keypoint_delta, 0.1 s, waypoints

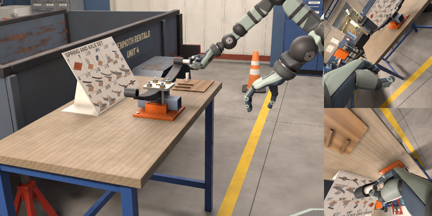R 118 419 1794, -94 3 35, -18 82 -55, 6, tips 13 26 104, 13 52 105, 6 38 53, -8 36 47. L 278 390 1064, 0 100 0, 94 0 -34, 40, tips 37 -22 103, 17 -75 105, 6 -75 107, -11 -74 102. Base. Camera 1388, -1 34 94, 100 3 0

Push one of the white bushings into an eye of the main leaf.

R488500506499505497501495503t502510497i502488496m500500501r500500500 L500500500504500499495500501t500500500i500500501m500501500r500499500 B500500500
